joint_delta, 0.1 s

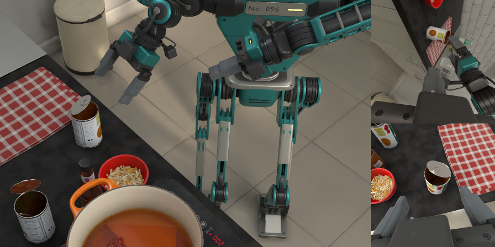R joints 1 132 11 137 85 -80 103, 356 -389 1068, 37 -56 -74, -76 -64 10, 94. L joints 133 17 -116 117 -24 4 -120, 338 -154 1103, 8 -88 -47, 7 -46 88, 0. Torso joints 149. Camera 1275 -188 1951, -67 -2 -74, -5 100 1

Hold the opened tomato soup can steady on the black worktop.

R423513518526422463653500 L430484507526478368475501 T499
